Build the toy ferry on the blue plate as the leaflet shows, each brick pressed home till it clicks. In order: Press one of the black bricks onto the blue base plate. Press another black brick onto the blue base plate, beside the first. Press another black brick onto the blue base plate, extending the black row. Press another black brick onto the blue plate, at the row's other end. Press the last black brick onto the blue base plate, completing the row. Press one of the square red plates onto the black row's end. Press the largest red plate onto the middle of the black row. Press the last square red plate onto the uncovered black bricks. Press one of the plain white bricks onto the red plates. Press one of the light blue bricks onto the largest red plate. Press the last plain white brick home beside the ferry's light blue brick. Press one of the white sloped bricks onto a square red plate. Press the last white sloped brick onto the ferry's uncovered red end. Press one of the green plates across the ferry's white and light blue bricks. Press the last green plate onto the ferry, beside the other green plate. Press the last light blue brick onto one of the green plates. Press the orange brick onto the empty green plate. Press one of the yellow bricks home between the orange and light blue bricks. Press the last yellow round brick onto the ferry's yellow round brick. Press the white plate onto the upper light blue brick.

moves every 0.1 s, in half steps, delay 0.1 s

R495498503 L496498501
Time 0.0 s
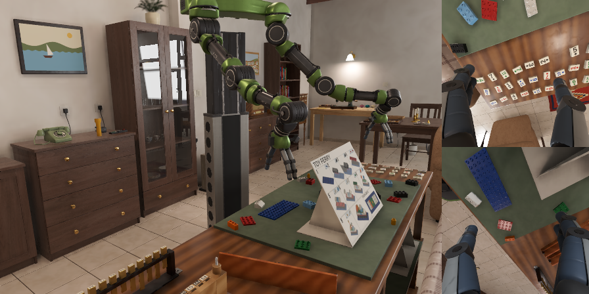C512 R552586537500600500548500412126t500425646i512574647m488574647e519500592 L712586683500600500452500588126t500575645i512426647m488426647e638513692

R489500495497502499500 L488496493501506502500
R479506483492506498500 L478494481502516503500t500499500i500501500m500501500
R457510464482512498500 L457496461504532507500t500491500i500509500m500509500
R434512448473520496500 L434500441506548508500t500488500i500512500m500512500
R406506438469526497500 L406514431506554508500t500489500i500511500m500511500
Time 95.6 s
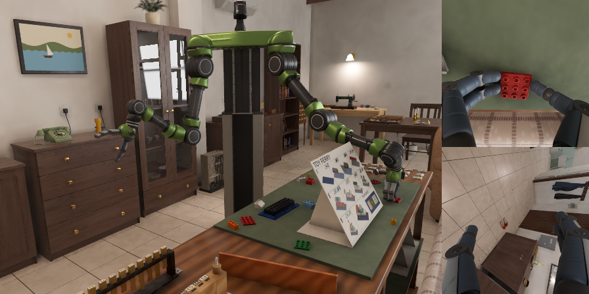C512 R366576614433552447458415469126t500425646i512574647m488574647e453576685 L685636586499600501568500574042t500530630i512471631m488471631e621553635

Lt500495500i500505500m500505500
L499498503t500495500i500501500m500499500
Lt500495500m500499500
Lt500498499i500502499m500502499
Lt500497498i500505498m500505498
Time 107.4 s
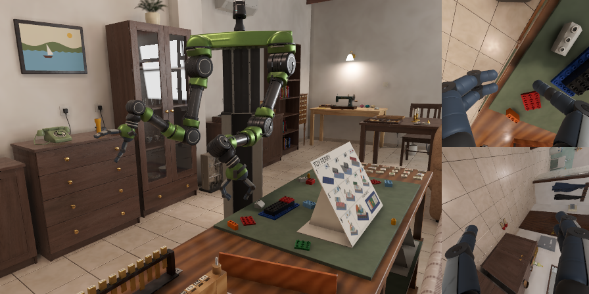C512 R366576609435552445459415468126t500425646i512574647m488574647e451576681 L515623562500600497598499482053t500536632i512465634m488466634e545559637

B539468552
B545464560
B547462563
B545464561
B539469553
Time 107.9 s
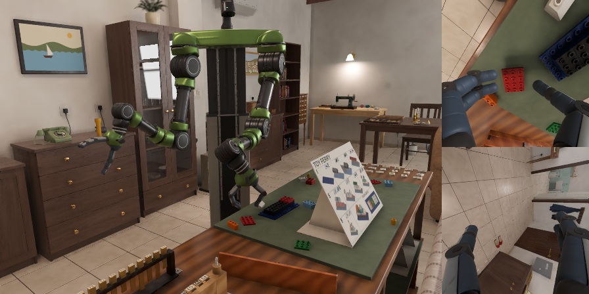C512 R369577560446553434465415460126t500425646i512574647m488574647e442576653 L524624543501600498600499501053t500536632i512465634m488466634e542559625

B529476541
B517485525
hold
hold
hold
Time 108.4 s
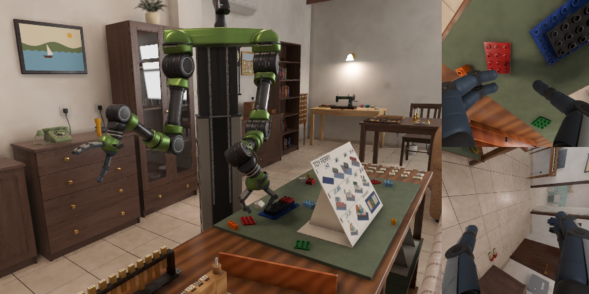C512 R376576537453552429470415457126t500425646i512574647m488574647e438576632 L532624535501600498599499511053t500536632i512465634m488466634e541560617

hold
hold
hold
hold
hold
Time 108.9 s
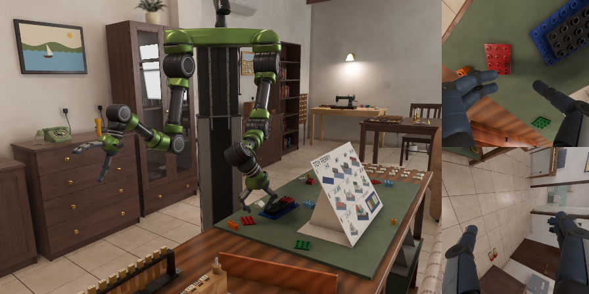C512 R376577536453553429470415457126t500425646i512574647m488574647e438576631 L532624534501600498599499511053t500536632i512465634m488466634e540559616

hold
hold
hold
hold
L489504505500498500500
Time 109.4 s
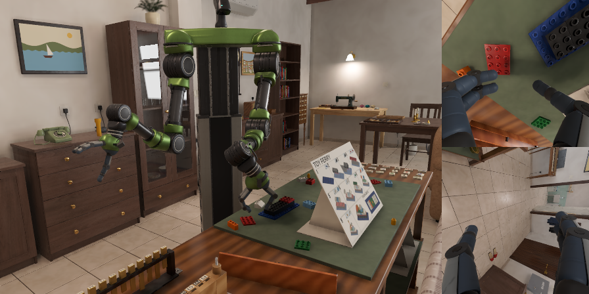C512 R376576537453552429470415457126t500425646i512574647m488574647e438576631 L532624535501600498599499511053t500536632i512465634m488466634e540559616

L476508511501496502500
L459512518504492502500
L451514521504490502500
L458518516
L475520512501496502500
